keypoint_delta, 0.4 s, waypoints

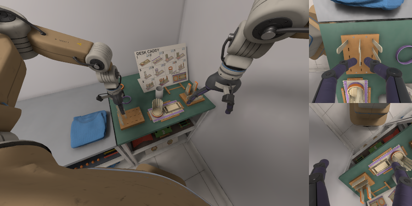R 211 321 251, 0 100 0, -95 0 32, 126, tips 0 -74 146, 0 74 147. L -181 473 344, 0 100 0, -39 0 92, 13, tips 0 15 146, 0 -15 147. Base. Head 19 50. Camera 588, 0 77 64, 100 0 0

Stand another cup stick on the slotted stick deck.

R500500500500500500500500500i500500500 L502500500501500496498500504t500497500i500503500 B500500500 E505501
